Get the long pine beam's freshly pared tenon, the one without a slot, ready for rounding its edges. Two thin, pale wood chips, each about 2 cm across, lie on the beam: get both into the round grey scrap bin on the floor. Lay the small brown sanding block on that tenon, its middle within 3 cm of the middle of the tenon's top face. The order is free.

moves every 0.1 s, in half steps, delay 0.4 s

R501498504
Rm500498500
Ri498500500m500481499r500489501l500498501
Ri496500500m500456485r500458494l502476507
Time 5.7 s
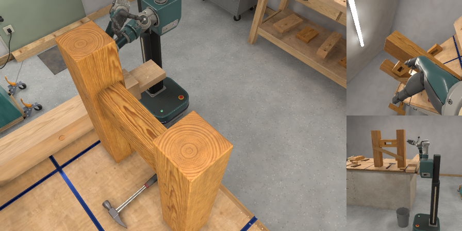C556 R453696505571485432430492429096t515488623i521606624m504606625r487607622l472604602e400777537

Ri495500500m502445462r502437467l506446496
Rm502460457r503450448l507440468
Ri498500500m502483470l505463455
Rl501490465
Rm500499494l500500486
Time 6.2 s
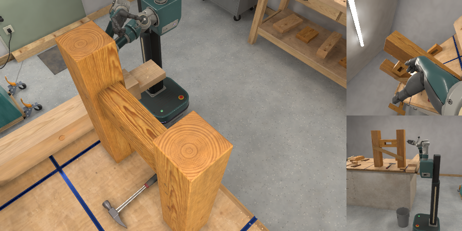C556 R453697505571485432430492429080t515488623i517606624m504560608r488561613l474575609e400777537

Ri500499500m500500495r500501495l500501494
R513504498501500504500t500506501i500494501
R529514488502500513500t500511501i500489501
R549528478505498524500t500512501i500486498
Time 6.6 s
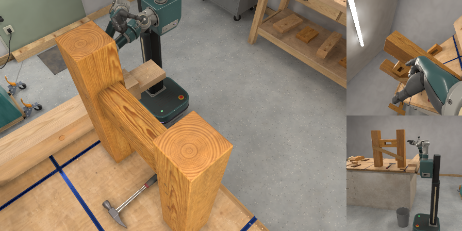C556 R453696505571485432430492429072t515488623i515605624m506543578r490539571l478538563e400777537

R565536470507498532500t500511499i500486492
R571538468508498534500t500511493i500486485
R563534470506498531500t500513485i500489486
R553532474506498528500t500510484i501490491e436396581
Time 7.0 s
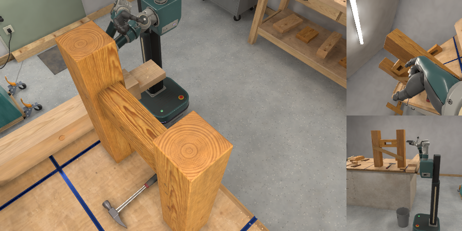C556 R458700503573492432431488428055t515498624i515593625m506543574r490540566l479539560e399776537

R561534471507498530500t501509489i502490497e458370580
R576538467509496536500t501511495i501491499e494370552
R584542461511496537500t501510499e526388521
R584546459511496537500t501510500i500495500
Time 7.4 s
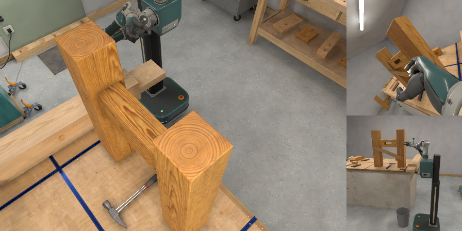C556 R470709496573511432436477427031t516514611i516576608m506543574r490540566l479539560e387761549

R582546460509496538500t500499499i501497499r500500499
R581546461509496538500t499494499i500499500r500500499
R576544465507496535500t500498500i500499500r499500500
R571540468507498532500t501503501r500500501
